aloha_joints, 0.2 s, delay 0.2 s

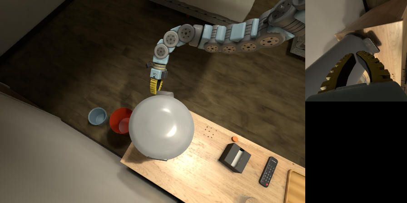R joints 74 6 6 18 56 -30 19, 384 -413 173, 67 17 -72, -74 19 -65, 6. Torso joints 514. Base. Camera 693 -261 905, -33 -18 -93, -46 89 -1
[1.285, 0.107, 0.110, 0.308, 0.980, -0.530, 0.338, 0.06, 0.514, 0.000, 0.000, 0.000]

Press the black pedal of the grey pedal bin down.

[1.154, 0.046, 0.091, 0.320, 0.917, -0.427, 0.134, 0.00, 0.514, 0.000, 0.000, 0.000]
